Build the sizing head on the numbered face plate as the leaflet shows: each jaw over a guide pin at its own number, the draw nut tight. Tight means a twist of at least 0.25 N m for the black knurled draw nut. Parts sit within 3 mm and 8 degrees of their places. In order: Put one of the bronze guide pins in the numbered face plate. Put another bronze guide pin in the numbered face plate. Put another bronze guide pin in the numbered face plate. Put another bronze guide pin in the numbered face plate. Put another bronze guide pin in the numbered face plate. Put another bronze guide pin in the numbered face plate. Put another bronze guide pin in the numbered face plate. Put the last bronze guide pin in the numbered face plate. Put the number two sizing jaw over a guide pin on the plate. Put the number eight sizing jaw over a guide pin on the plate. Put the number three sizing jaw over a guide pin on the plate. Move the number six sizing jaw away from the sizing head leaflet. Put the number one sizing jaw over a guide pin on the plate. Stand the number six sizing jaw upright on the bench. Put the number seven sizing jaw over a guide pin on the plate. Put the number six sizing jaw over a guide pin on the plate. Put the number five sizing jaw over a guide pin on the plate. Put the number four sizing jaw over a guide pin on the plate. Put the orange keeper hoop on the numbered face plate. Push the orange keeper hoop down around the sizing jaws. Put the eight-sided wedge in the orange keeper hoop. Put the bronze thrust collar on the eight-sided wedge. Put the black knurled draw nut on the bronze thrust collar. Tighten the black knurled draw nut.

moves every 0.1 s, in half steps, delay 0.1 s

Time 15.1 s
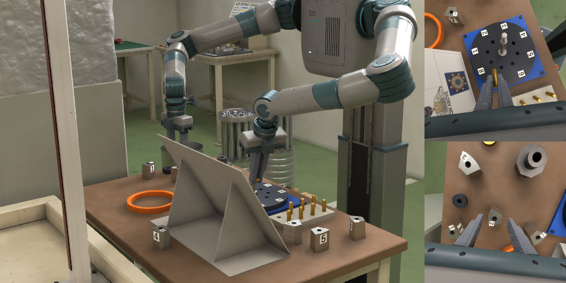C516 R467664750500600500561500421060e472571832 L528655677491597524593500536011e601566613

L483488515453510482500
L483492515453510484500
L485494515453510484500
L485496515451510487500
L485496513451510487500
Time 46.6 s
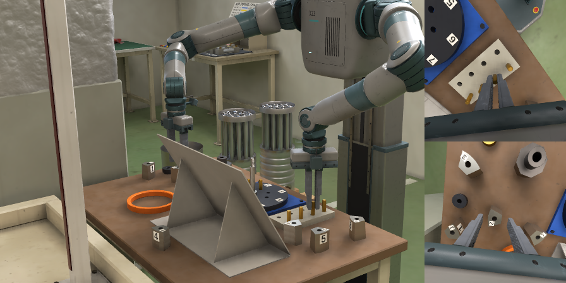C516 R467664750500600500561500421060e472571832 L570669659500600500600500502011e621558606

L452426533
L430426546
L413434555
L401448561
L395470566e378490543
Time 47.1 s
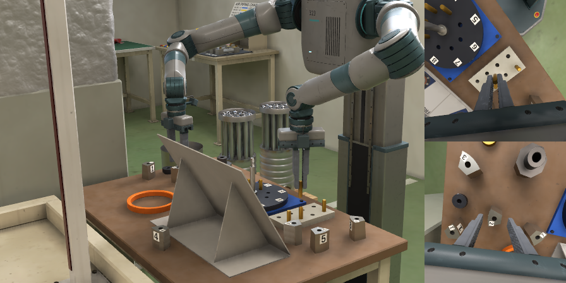C516 R467664750500600500561500421060e472571832 L555654668501600500600499502011e606551609

L391490568e377502551
L393512568e381518558
L395532566e391534562
L401548563e399542565
L409556557
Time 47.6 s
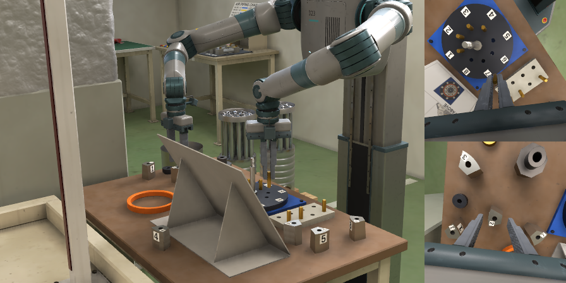C516 R467664750500600500561500421060e472571832 L535656680501600500600499502011e582554621

L424552548
L442542539
L465526524
L483512511
hold
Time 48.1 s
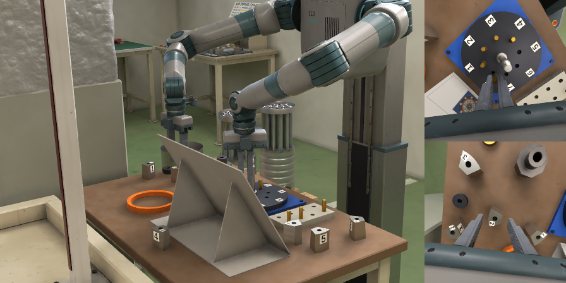C516 R467664751500600500561500421060e472572832 L522665688501600500600499502011e571561630

L500500500
hold
hold
L502504500
L504512500
L504520500
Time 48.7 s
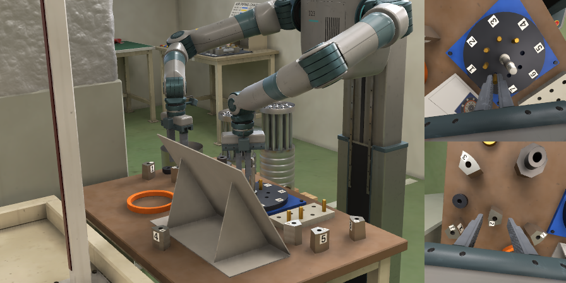C516 R467664751500600500561500421060e472572832 L521666688500600500600500502011e571562630

L504524500
L502526500
L502526500
L502518500
L502508500500500502515
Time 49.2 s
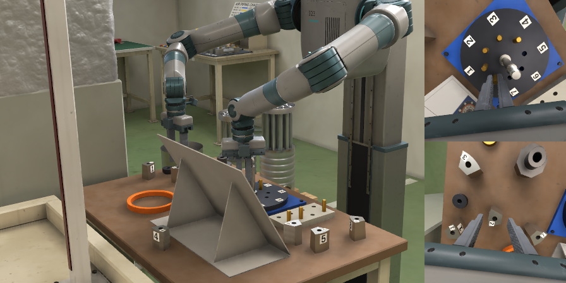C516 R467664750500600500561500421060e472572832 L521671688500600500600500502011e571565631

hold
hold
hold
L504494500
L504476500
L504454498
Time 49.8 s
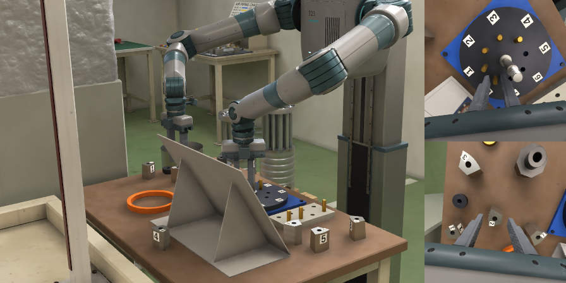C516 R467664751500600500561500421060e472572832 L521671688500600500600500502026e571565630

L509442487
L521444473
L539452450e542458460
L556458425500500498503
L569470406
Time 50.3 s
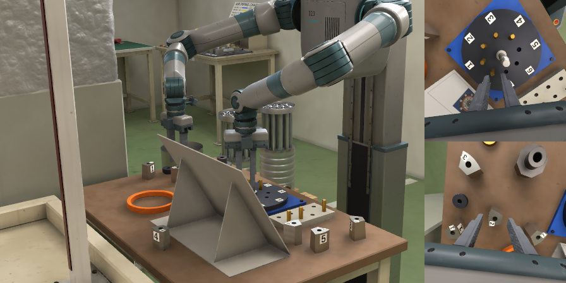C516 R467664751500600500561500421060e472571832 L526661681500600500600500502026e578557624

L577480396
L582492393
L582502391500500500503e609482446
L581516396500500500503
L575526400
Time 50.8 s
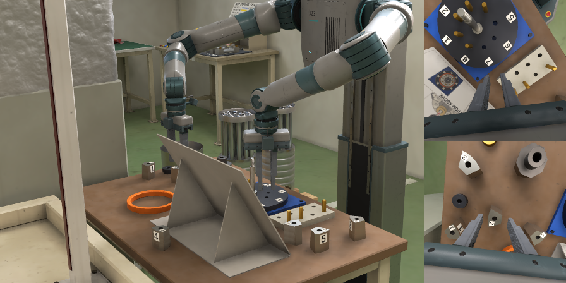C516 R467664750500600500561500421060e472571832 L540659662500600500600500502029e600552611

L564532417
L551530435
L532520460
hold
hold
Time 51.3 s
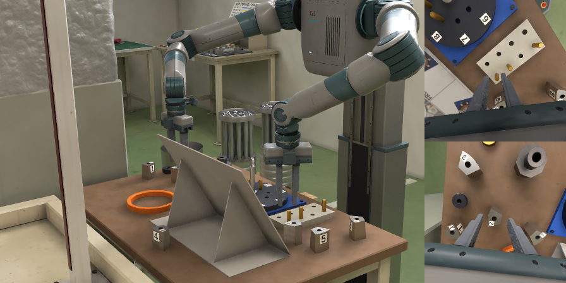C516 R467664750500600500561500421060e472571832 L551665647500600501600500502029e613554607

L502500500
hold
hold
L502516500
L502532500
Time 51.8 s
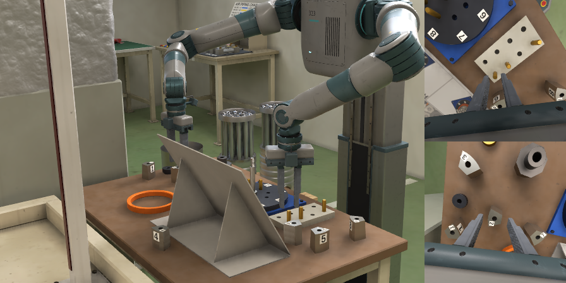C516 R467664750500600500561500421060e472571832 L551666647500600500600500502029e613554608

L502544500
L502544502e482526509
L500530502e484516507
L502516502
hold
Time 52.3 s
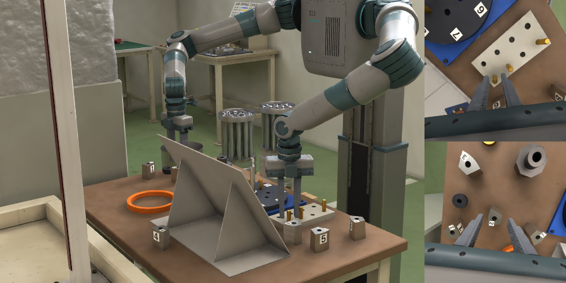C516 R467664750500600500561500421060e472571832 L551673647500600500600500502029e611558609

L502500502500500500478
L502498500
hold
hold
L502494502
L502472502
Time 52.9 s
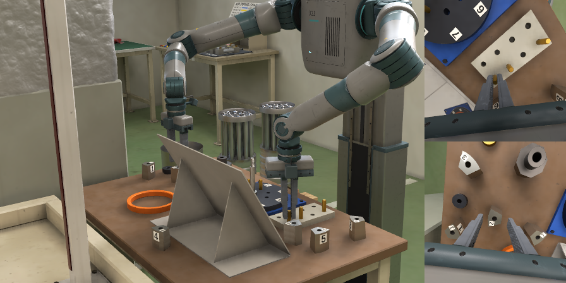C516 R467664750500600500561500421060e472571832 L551673647500600500600500502011e611558609

L500448506498500502504
L497428522
L494420546
L488418577e458466508
L483424603e433470518
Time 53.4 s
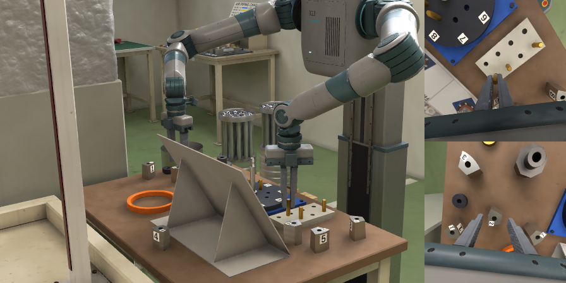C516 R467664750500600500561500421060e472572832 L550662651499600500600501502011e610552608

L478440623e413484527
L477460635e396500540
L477492641502500498500e386522550
L479518641
L479544635
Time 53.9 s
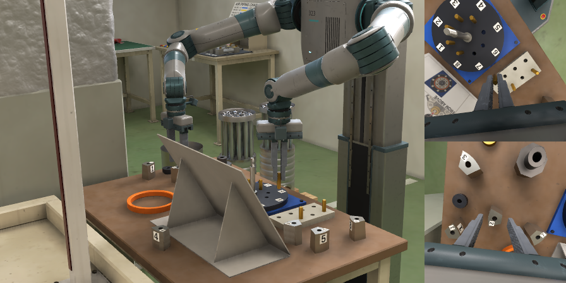C516 R467664750500600500561500421060e472572832 L545653676500600499600500502011e590553616

L481556627
L484558607
L488550585
L493532552
L499516528
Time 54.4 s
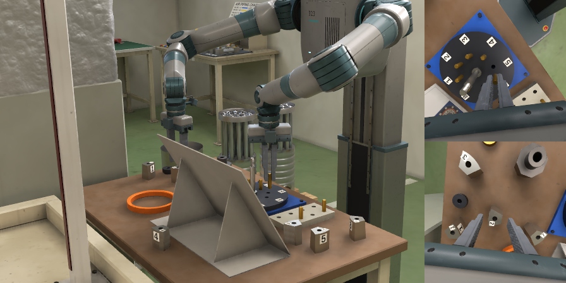C516 R467664751500600500561500421060e472572832 L541664699501600500600499502011e574566628

hold
hold
hold
L502506500
L502512500
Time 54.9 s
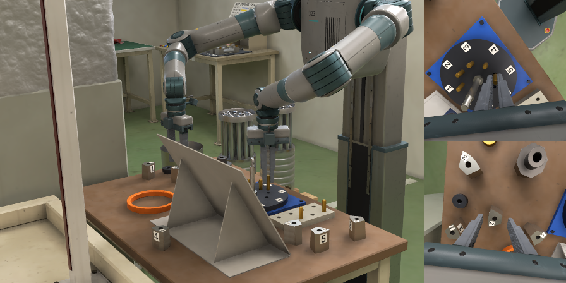C516 R467664751500600500561500421060e472572832 L541665701500600500600500502011e573567629

L502520500e498508504
L502524500
L502526500
L502524500
L502518500
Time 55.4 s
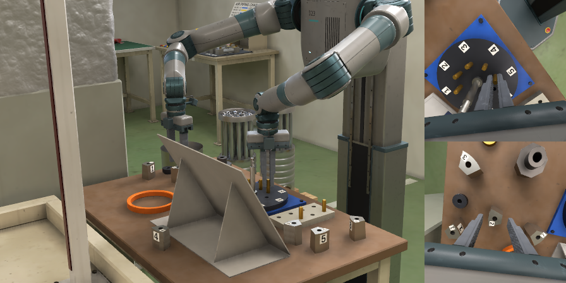C516 R467664751500600500561500421060e472571832 L541670701500600500600500502011e573569630

L502510500500500502515
hold
hold
hold
L504494500
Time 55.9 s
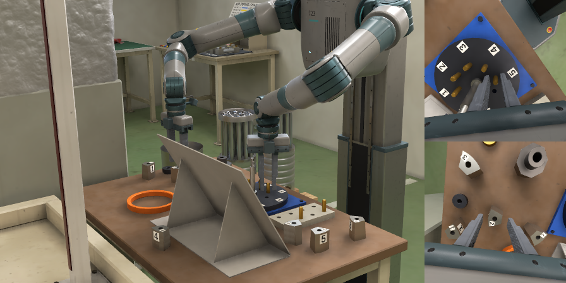C516 R467664751500600500561500421060e472571832 L541672701500600500600500502026e574570630

L502474500
L504452498
L509442487
L518444471
L531452440
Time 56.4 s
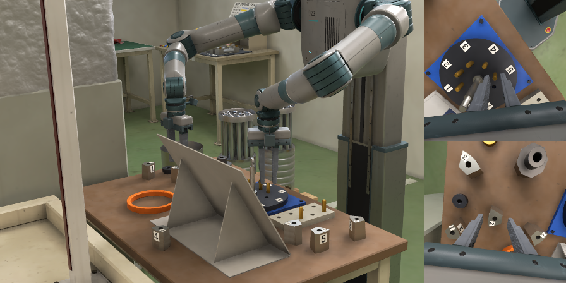C516 R467664751500600500561500421060e472571832 L542664699499600500600501502026e575565628

L541458414500500498503e573448438
L548470389e594448431
L552480379e607452432
L551492375e617462436
L551502375e619470444
